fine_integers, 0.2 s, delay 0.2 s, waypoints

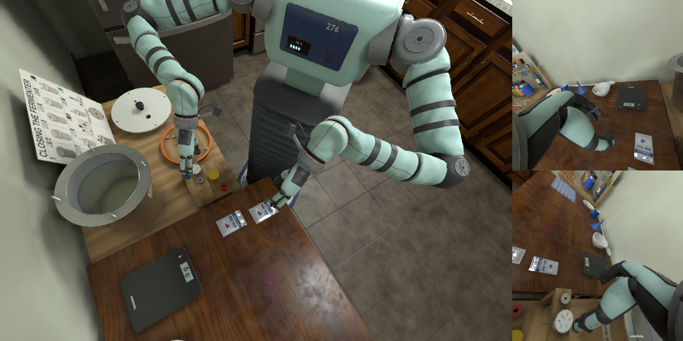R 452 -185 250, -1 -1 -100, 95 31 -1, 74, tips 13 -4 104, 18 82 105, 3 83 105. L 457 72 312, 12 -41 -90, -98 -17 -5, 37, tips 13 -14 105, 18 -62 106, 4 -64 105. Base. Camera 686 90 868, -42 -13 -90, -44 90 7
45211,-18530,24958,-18477,-25354,150,7362,1282,-367,10446,1778,8225,10543,346,8284,10524,45730,7240,31164,21658,-18531,5341,3676,1302,-1392,10457,1763,-6240,10551,356,-6418,10532,0,0,0

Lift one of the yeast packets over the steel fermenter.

43806,-6715,16626,-14375,-27877,38,7388,1285,-420,10433,1773,8246,10535,340,8262,10525,55447,6043,35957,20151,-15643,8199,3191,1302,-1712,10478,1762,-6200,10558,359,-6203,10490,-23,3,4
